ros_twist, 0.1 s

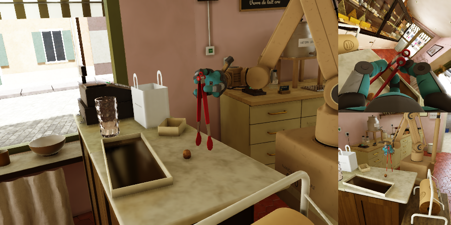R 480 -125 254, 81 58 -2, 58 -81 12, 27, tips 0 -28 119, 19 11 116, -19 11 117. Camera 747 740 410, -17 -95 -26, -98 19 -7

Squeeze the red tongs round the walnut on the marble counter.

twist: {linear: {x: 0.067, y: 0.003, z: -0.006}, angular: {x: 0.06, y: -0.06, z: 0.09}}
gripper: {position: 0.012}
thumb: {thumb_x: 0.000, thumb_y: 0.000, thumb_z: 0.000}
index: {index_x: 0.000, index_y: 0.000, index_z: 0.000}
middle: {middle_x: 0.000, middle_y: 0.000, middle_z: 0.000}
